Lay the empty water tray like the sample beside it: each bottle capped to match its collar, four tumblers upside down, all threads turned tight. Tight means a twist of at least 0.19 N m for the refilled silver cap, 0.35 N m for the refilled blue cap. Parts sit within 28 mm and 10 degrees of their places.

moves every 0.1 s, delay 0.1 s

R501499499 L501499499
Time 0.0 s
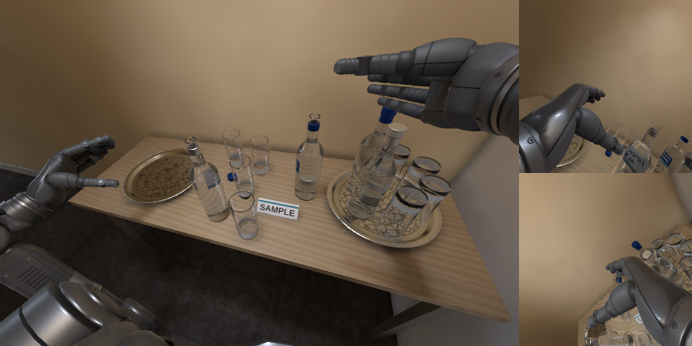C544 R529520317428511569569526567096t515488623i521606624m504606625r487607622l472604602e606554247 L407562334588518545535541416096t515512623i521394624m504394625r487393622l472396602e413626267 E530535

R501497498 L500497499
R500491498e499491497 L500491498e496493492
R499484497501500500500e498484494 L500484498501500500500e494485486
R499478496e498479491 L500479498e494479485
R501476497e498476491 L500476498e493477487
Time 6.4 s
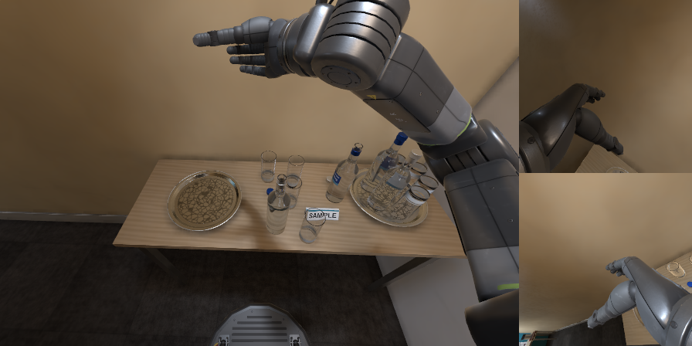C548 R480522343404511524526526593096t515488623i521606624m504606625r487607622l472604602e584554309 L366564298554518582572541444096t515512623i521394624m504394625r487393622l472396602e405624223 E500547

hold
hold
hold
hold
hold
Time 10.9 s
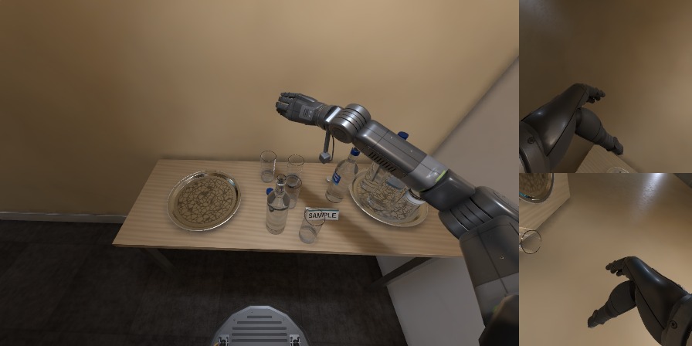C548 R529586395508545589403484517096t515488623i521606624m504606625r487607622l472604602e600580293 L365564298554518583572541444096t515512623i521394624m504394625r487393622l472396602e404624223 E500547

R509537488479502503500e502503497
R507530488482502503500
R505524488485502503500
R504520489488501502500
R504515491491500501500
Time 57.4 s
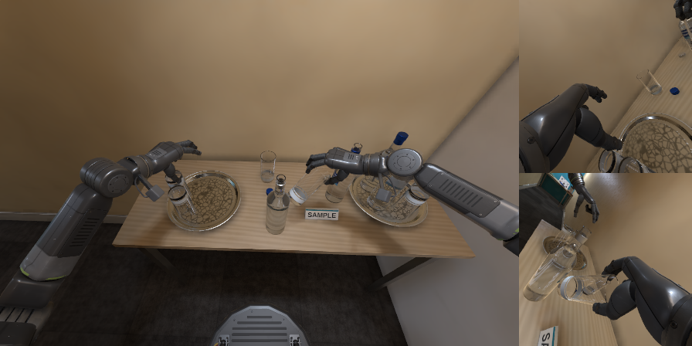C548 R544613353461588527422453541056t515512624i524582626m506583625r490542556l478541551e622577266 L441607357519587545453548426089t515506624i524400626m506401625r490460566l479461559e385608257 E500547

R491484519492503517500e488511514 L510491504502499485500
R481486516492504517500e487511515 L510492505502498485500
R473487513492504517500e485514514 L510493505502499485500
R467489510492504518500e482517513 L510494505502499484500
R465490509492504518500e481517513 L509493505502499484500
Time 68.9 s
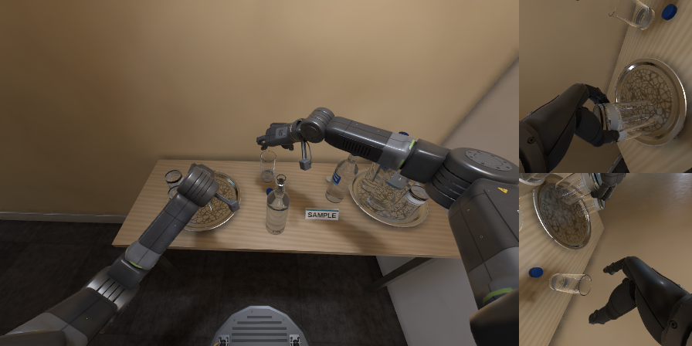C548 R513613385509582556401500516090t515493624i523596627m506601625r490540566l478539559e590565304 L445627349445582514475500403053t516489625i524422625m506421625r490457556l478458551e414620271 E500547

L500508498
L501518498
L501525498
L500526498
L500521499
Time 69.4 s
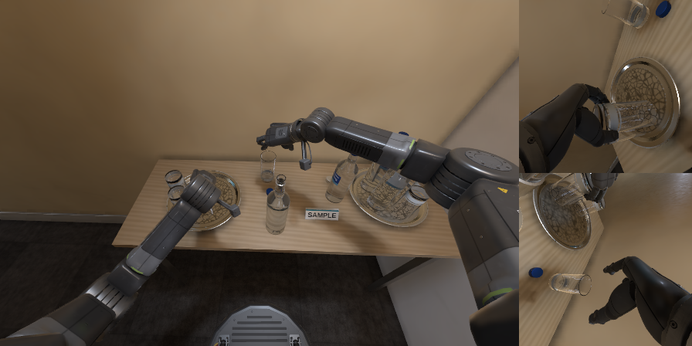C548 R513613385509582556401500516090t515493624i523596627m506601625r490540566l478539559e590565304 L446635348445582514475500403053t515489625i524422625m506421625r490457556l478458551e414622267 E500547

L500513499
L500505500
L500501499
hold
hold
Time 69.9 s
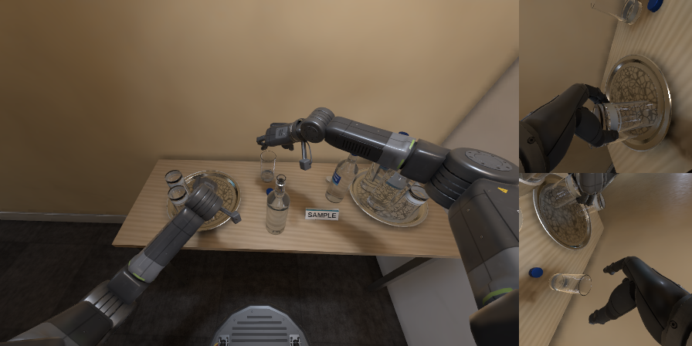C548 R513613385509582556401500516090t515493624i523596627m506601625r490540566l478539559e590565304 L445642349445582514475500403053t515489625i524422625m506421625r490457556l478458551e414623264 E500547

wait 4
L501497499
hold
hold
hold
R497502503500499500500 Lt501473495i499513498m500513497
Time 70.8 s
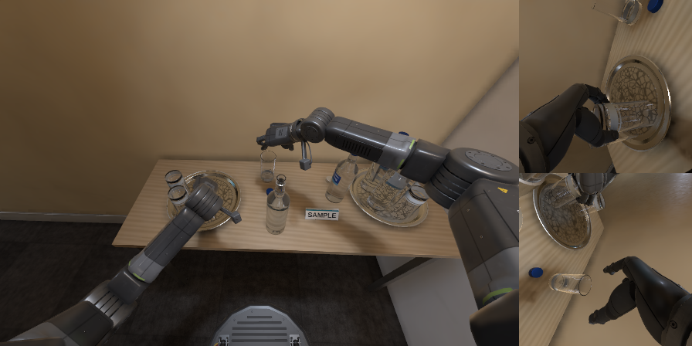C548 R513613385509582556401500516090t515493624i523596627m506601625r490540566l478539559e590565304 L446641348445582514475500403053t515489625i524422625m506421625r490457556l478458551e414623264 E500547

R494507508501498500500 Lt501500500i500501500m500501500
R491515514502497500500 Lt500501500i500499500m500499500
R490522519502496500500 Lt500501500i500498500m500498500
R490527521502496500500 Lt499500500i500498500m500498500
R492527520502497499500 Lt499501500i500497500m500497500
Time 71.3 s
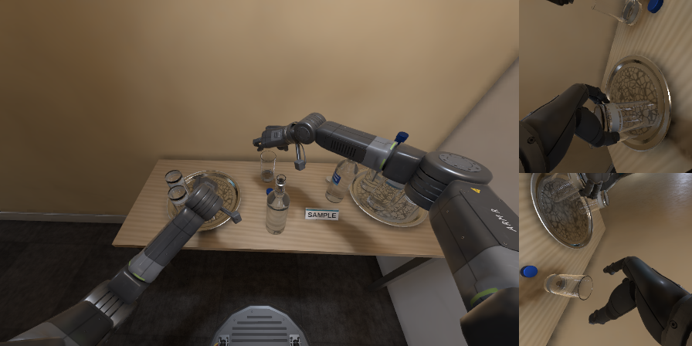C548 R509621392506581558401499511090t515493624i523596627m506601625r490540566l478539559e583569307 L446641349445582514475500403058t516493625i524420625m506419626r490457556l478458551e414623264 E500547

R495522515 L500498499t499506499i500492500m500492500r500502504l501502502
R497512509501499500500 L500495499t499508499i499487500m500488500r500501503l500501502
R499505504 L500486499t500510500i499485500m500485500r500502507l500501504
L500477499t500506501i500491500m500491500r500500504l500501503
L500471499i500497500m500497500r500500504l501502505
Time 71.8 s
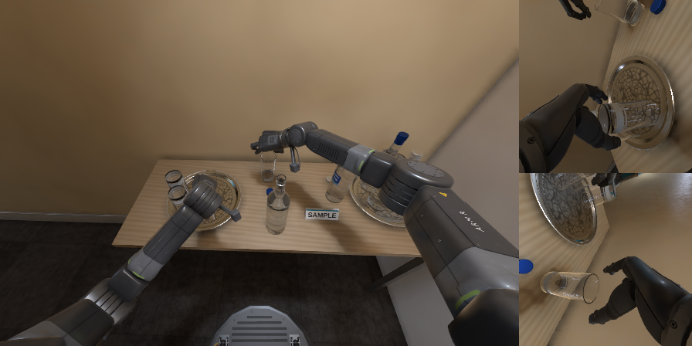C548 R507629399505580560400500508090t515493624i523596627m506601625r490540566l478539559e573576308 L446637348445582514475500403083t515503624i524404626m506404626r490459561l478459554e414623265 E500547

L501470499t500499500r500500502
L501475499i500501500r500500502l501501503
L500484500r500500502
L500492499r500501501l500500501
L500497499r500501501l500500501
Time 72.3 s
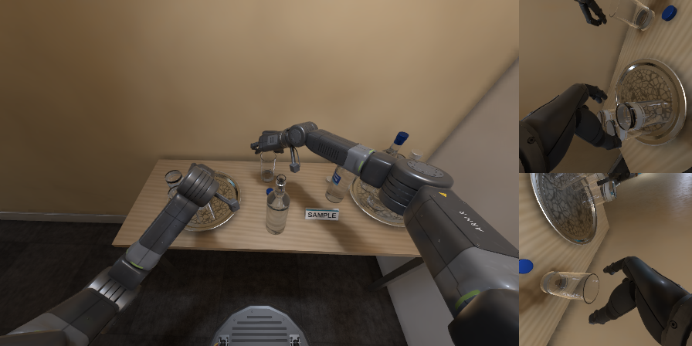C548 R507629399505580560400500508090t515493624i523596627m506601625r490540566l478539559e573576308 L446626349445582514475500403084t515503624i524404626m506403626r490459565l479461559e415620271 E500547

Lr500501501
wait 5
L501500499
hold
L500499499
hold
R500501499t500506500i500502498m500495500
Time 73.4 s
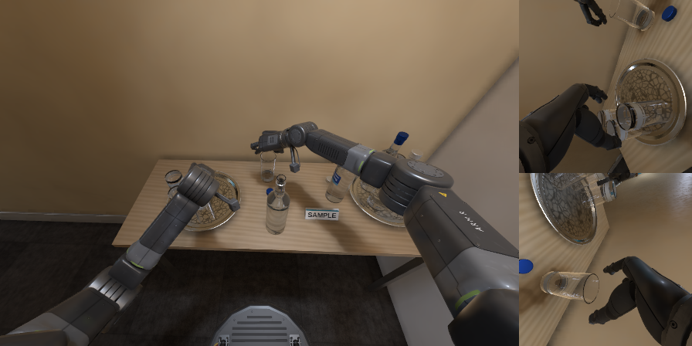C548 R507629399505580560400500508090t515493624i523596627m506601625r490540566l478539559e573576308 L446626349445582514475500403084t515503624i524404626m506403626r490460566l479461560e415620271 E500547

R500505499i500497498
R500510498t500506500i500497498m500495500
R500515498t500502500i500502499m500499500
R500518499t501514501i500502501m500492500r500500499l501500499
R500519499t500501500i500499499m500498500r500501500l501500500
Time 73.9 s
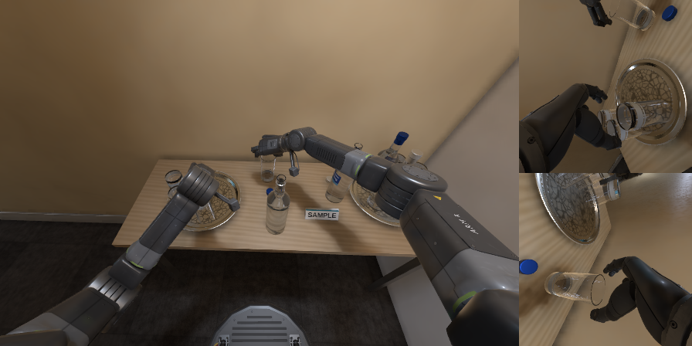C548 R507635398505580560400500508080t515500624i523596626m506595625r490540566l478539559e572578308 L446626349445582514475500403084t515503624i524404626m506403626r490460566l479461560e415620271 E500547

R500516499t500507501i500497500m500497500r500500499
R500513499t500494500i500498499m500502500r500500501
R500507499m500501500
Rt500495499
hold
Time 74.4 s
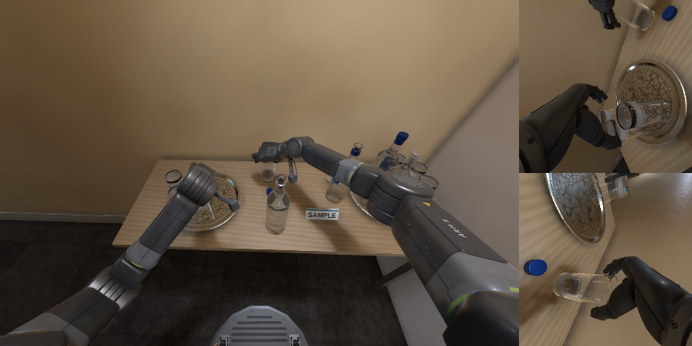C548 R507642398505580560400500508076t515502625i523592626m506593625r490540566l479539559e569583307 L446626349445582514475500403084t515503624i524404626m506403626r490460566l479461560e415620271 E500547

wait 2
Rt500506500i500497500m500495500 Lt500503500i500497500m500497500
R500499499
Rt500506500i500497500m500495500
Rt500505500i500497500m500495500
Rt500505500i500497500m500495500
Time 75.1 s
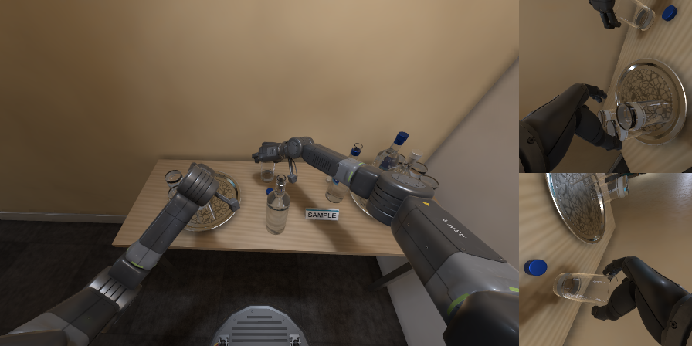C548 R507642398505580560400500508067t515506624i523590626m506588625r490540566l479539559e569583307 L446626349445582514475500403090t515506624i524401626m506401626r490460566l479461560e415620271 E500547

Rt500505500i500497500m500495500
Rt500499500i500497500m500495500
Ri501497500m500500499
Ri501497500m500501500
Ri500496500
hold
Rt500510500m500496500r500500499
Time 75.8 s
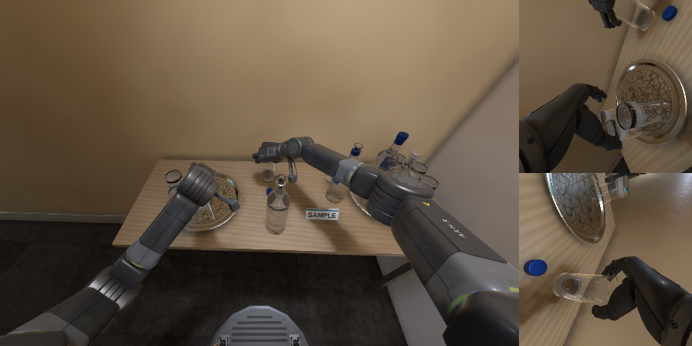C548 R506642398505580560400500508062t515507624i524583626m506585625r490540566l479539559e569583307 L446626349445582514475500403090t515506624i524401626m506400626r490460566l479461560e415620271 E500547

Rt502529496i499488498m500486497r500500497l500501498
Rt503545488i498479496m499479494l500500497
R500497499t504548485i498476495m499477493r500500497 L501498499501500499500
R500495499t504549485i498473495m499475493r500500497l501500498 L501497500501501497500
R500489499500500501500m500474493r500500497l501501498 L502495501502502494500
R500480498500500502500t504548484r500500497l501501498e509489502 L503492502504503490500
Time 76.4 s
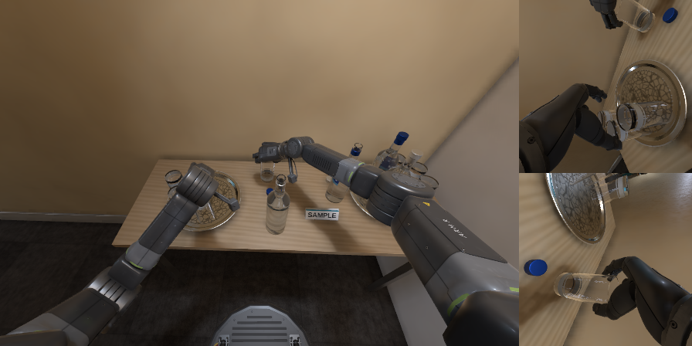C548 R506642398505580560400500508056t515511624i524583625m506582625r490540563l479539556e569583307 L446625349447583515475501403090t515506624i524401626m506400626r490460566l479461560e415620271 E500547

R501474495499501505500r500500497l500500498 L504490503505504487500
R501472491497502510500 L504490504505505486500
R501475489496502514500r500501497l500500498 L505490504505505485500
R501477488495502516500 L505490504505505485500e491500491
R501479487495503517500 L504491504506505485500
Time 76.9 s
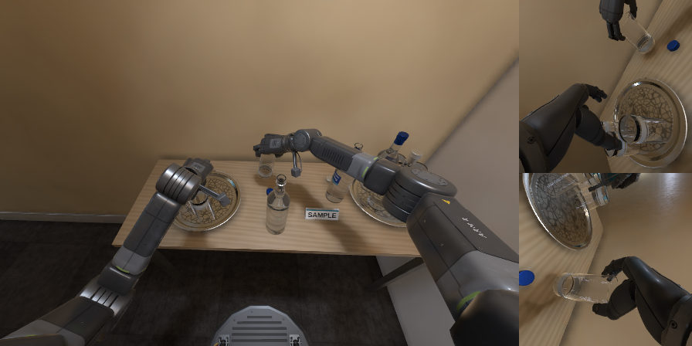C548 R506630396495582557401487511056t515511625i525582625m507582625r490540559l479540553e577580306 L449621351469592525469515406090t515506624i524401626m506400626r490460566l479461560e413622267 E500547

R500479486495503517500m499475492r500501499l500501499 L504491504506505486500
R501480486495503518500 L504491503505505486500
R501479487495503518500 L504490504505505485500
R501480487495502518500r499501499l500501499 L504491504505505485500
R500480486495502518500 L504492504505505485500
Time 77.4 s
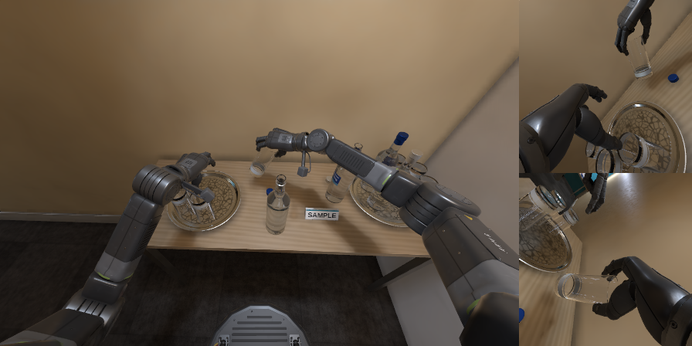C548 R506620389471582550411458519056t515511625i525582625m506582625r490541557l478541552e586585299 L452617354497593535467533411090t515506624i524401626m506400626r490460566l479461560e409622262 E500547

R501481486495503517500e511511488 L504491505505504486500
R500481487495503517500e510511488 L505490505505504486500
R501482488495503517500e506515487 L505489506506505485500
R501485488495503518500e503518485 L504488507506505485500
R500486489495502518500 L504487508505505486500
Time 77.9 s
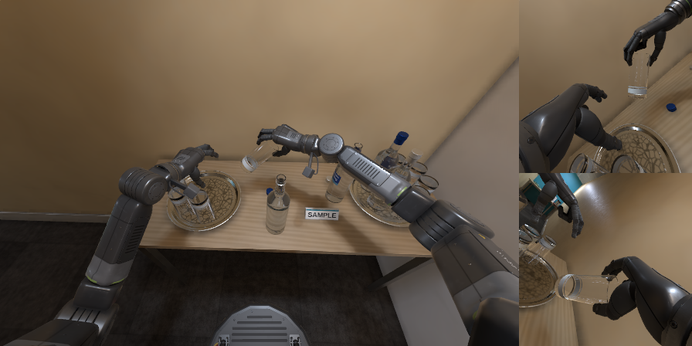C548 R505610382449573545430434528056t515511625i525582625m506582625r490542556l478542551e592592292 L456612358526587543471549418090t515506624i524401626m506400626r490460566l479461560e407623258 E500547

R500488490495502518500 L504487508505505486500
R499488490495503518500 L504487508505505485500
R500489490495503517500 L505487508505505485500
R500489489495503518500t507550484i497475495r500501500 L505487508505505485500
R500489489495503518500 L505487508505505485500
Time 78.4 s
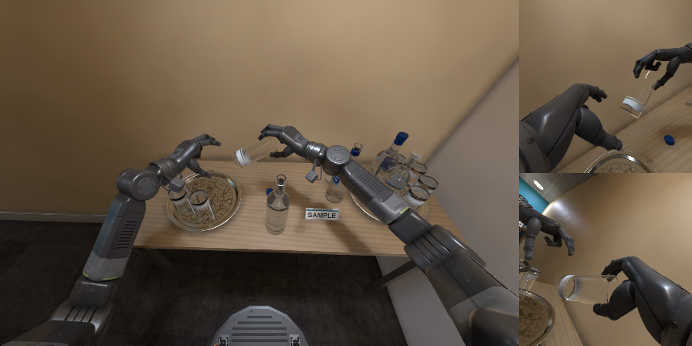C548 R504604377430557542456418537056t514511624i525581625m506582625r490542556l478542551e590603284 L459605363552572546479563425090t515506624i524401626m506400626r490460566l479461560e406622258 E500547

R499489490495502518500 L505487508506504485500
R499488490495502518500 L505487508506504485500
R499489490495503517500 L505488508505505486500
R499490490495503517500e486519484 L505488508505505486500
R499491491496502515500e486516486 L505490506504504488500
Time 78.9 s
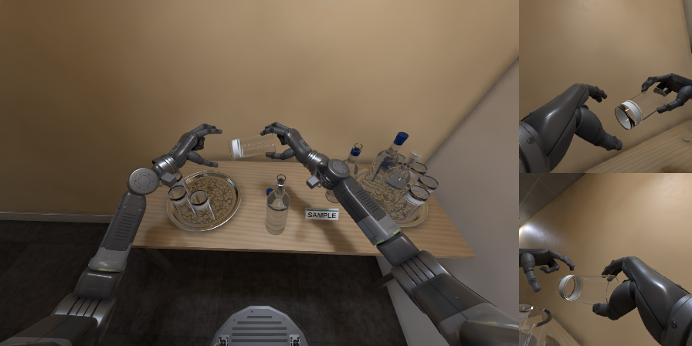C548 R504598372417536542486413547056t515511625i524581625m506582625r490543556l478542551e583615275 L463598368573551546491574433090t515506624i524401626m506400626r490460566l479461560e407621261 E500547

R500494493497501510500e487512489 L504492504503502492500
R501495496499501506500 L502494501502501496500
hold
L500499499500500499500
hold
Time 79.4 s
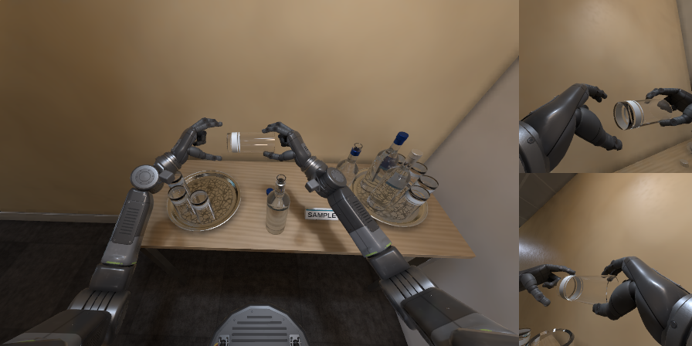C548 R504595370413524543501414551056t515511625i524581625m506581625r490543556l478542551e578620270 L465594371580538545499577437090t515506624i524401626m506400626r490460566l479461560e412623263 E500547

hold
L509498496500499501500t500495500i500504500m500504500
R500498498500500501500 L518497494500497502500
L525497495500497501500t500495500i500504500
L527498497500498500500t500497500i500503500m500504500
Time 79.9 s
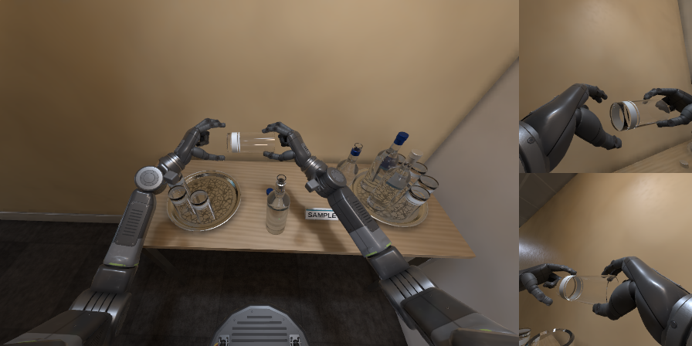C548 R503595370413524543501414551056t515511625i524581625m506581625r490543556l478542551e578620270 L468594370579539547500577436083t515502625i524404626m506403626r490460566l479461560e413623263 E500547

L523499498t500495500i500502500m500502499
L516498499t500483500i500508500m500508499r500500498l500499498
L507498499t500498500i500501500m500501500r499500500l500499500
Lt500505500r500500501
L500499498t500509499r500500501l500500501
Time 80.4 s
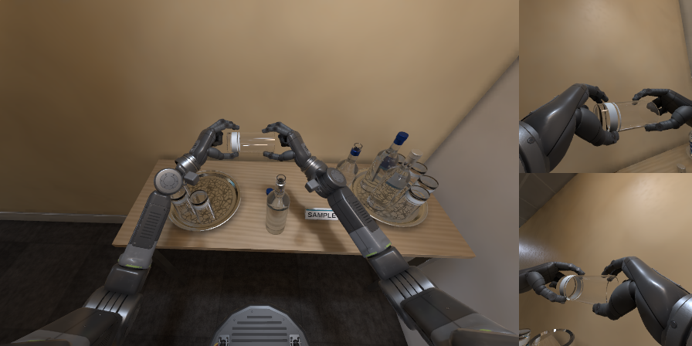C548 R503595370413524543502414551056t515511625i524581625m506581625r490543556l478542551e578620270 L478594369578539548501577436065t515491625i524411626m506410625r490460565l479461558e418625264 E500547

Lt500505500
Lt500501500
hold
L500499499t500495500i500504500m500505500
hold
Lt500496500i500504500m500505500
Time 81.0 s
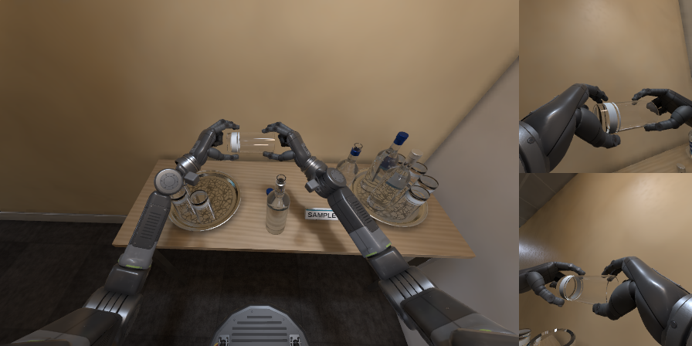C548 R503595369413524543501414551056t515510625i524581625m506581625r490543556l478542551e578620270 L478594369578539548501577436072t515497625i524410626m506410626r490460566l478460559e418625263 E500547

Lt500496500i500504500m500505500
Lt500496500i500504500m500505500
Lt500496500i500504500m500505500
Lt500496500i500504500m500505500
Lt500496500i500504500m501505500
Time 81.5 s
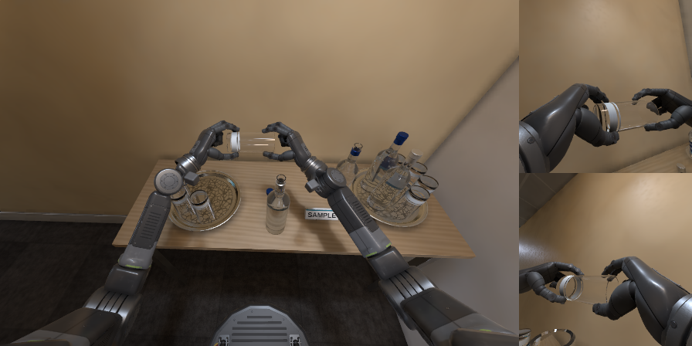C548 R503595369413524543501414551056t515510625i524581625m506581625r490543556l478542551e578620270 L478594369578539548501577436059t515491624i524417626m506418626r490460566l478460559e418625263 E500547

Lt500501500i500505500m501500500
Li500505500
Lt500499500i500500499m500502499
Lt501479498i499507499m499510498r500500498l501500499
Lt502461492i499516497m499519495r500500497l501500497
Lt504451485i498524496m499524493r500500497
Rt507550483i497475495m500476493 Li498524495r500500497l501500497
Lt504452484i498526495m500526492r500500497
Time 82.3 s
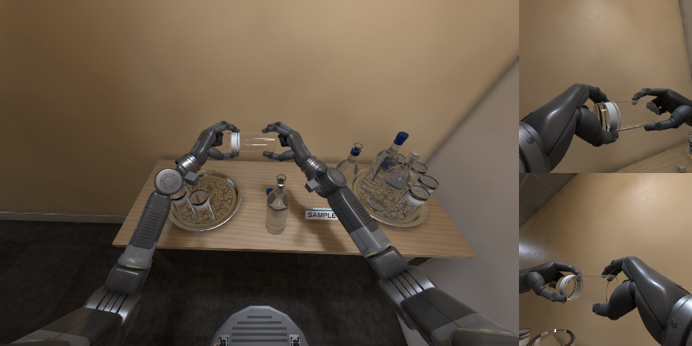C548 R503595370413524543501414551056t515510625i524581625m506581625r490543556l478542551e578620270 L478594369578539548501577436053t515488624i524420625m506420625r490460563l479460557e418625264 E500547

Lt504452484i498526494r500500497l500500498
Lr500500497l500500498
hold
R500499499500500500500t503527496i498487499m500487498 Lr500499497l500499498
Rt500499500i500499500m500499500
Ri500501500m500501500
